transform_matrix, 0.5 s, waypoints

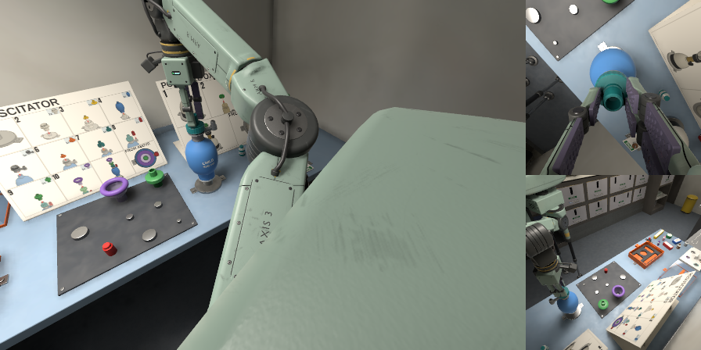R 660 -401 245, 1 0 -100, 58 -82 0, 30. Base. Camera 204 -68 515, 43 -61 -67, -82 -57 0
matrix: 0.817 0.576 0.005 0.660 0.576 -0.817 -0.001 -0.401 0.004 0.004 -1.000 0.245; gripper: 0.030
base: 0.000 0.000 0.000

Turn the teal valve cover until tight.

matrix: -0.150 0.989 0.006 0.660 0.989 0.150 0.006 -0.401 0.005 0.007 -1.000 0.245
